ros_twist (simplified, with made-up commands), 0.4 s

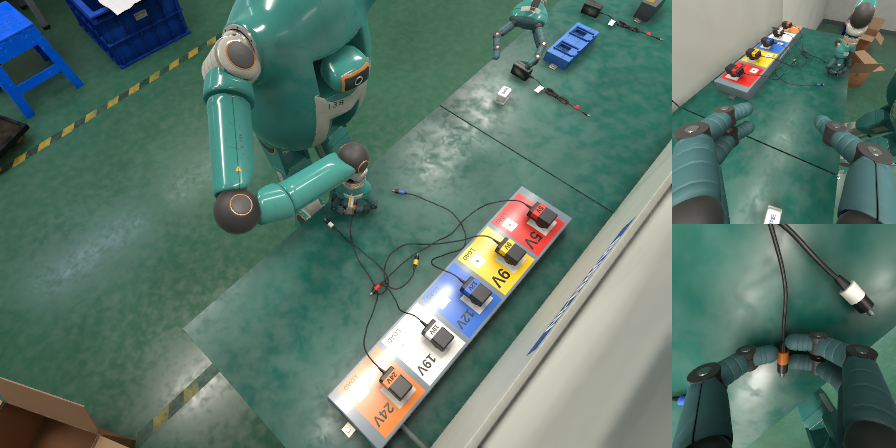R 310 -153 799, 0 1 -100, -78 -62 -1, 7, tips 0 -14 129, 12 9 130, -12 11 130. L 400 360 1044, 30 -81 -50, -94 -35 0, 68, tips 0 43 145, 12 -42 146, -12 -42 146. Base. Camera 745 -630 1841, -37 34 -86, 72 69 -3

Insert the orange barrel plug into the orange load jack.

right_twist: {linear: {x: 0.003, y: -0.005, z: 0.093}, angular: {x: -0.01, y: 0.01, z: 0.01}}
right_gripper: {position: 0.000}
right_thumb: {thumb_x: 0.000, thumb_y: 0.033, thumb_z: -0.021}
right_index: {index_x: 0.000, index_y: -0.027, index_z: -0.016}
right_middle: {middle_x: 0.000, middle_y: -0.028, middle_z: -0.017}
left_twist: {linear: {x: 0.000, y: 0.000, z: 0.000}, angular: {x: 0.00, y: 0.00, z: 0.00}}
left_gripper: {position: 0.068}
left_thumb: {thumb_x: 0.000, thumb_y: 0.000, thumb_z: 0.000}
left_index: {index_x: 0.000, index_y: 0.000, index_z: 0.000}
left_middle: {middle_x: 0.000, middle_y: 0.000, middle_z: 0.000}
cmd_vel: {linear: {x: 0.000, y: 0.000}, angular: {z: 0.000}}
